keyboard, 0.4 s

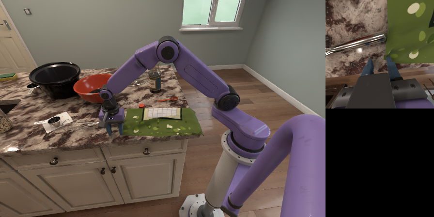R -219 508 462, -5 100 -1, 99 5 12, 40. Camera 524, 0 62 78, 100 0 0

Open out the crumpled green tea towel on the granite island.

> a8 r1 w3
